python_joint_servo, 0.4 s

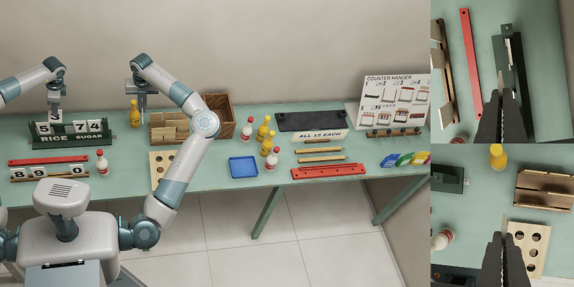R joints 127 38 -109 86 -62 96 -134, 627 -270 307, 0 1 -100, -3 -100 -1, 4. L joints 121 11 -117 71 -60 91 -40, 683 94 244, -1 16 -99, 100 0 -1, 4. Torso joints 598. Base. Camera -520 -216 1699, 55 -20 -81, -16 -98 13
right.servo_j([2.209, 0.670, -1.911, 1.499, -1.091, 1.677, -2.343])
right.gripper.move(0.004)
left.servo_j([2.113, 0.200, -2.035, 1.231, -1.051, 1.586, -0.697])
left.gripper.move(0.004)
torso.move(0.598)
base.move(0.000, 0.000, 0.000)

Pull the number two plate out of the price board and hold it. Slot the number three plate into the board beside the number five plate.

right.servo_j([2.210, 0.680, -1.908, 1.500, -1.098, 1.690, -2.376])
right.gripper.move(0.000)
left.servo_j([2.058, 0.175, -2.052, 1.184, -1.094, 1.555, -0.712])
left.gripper.move(0.000)
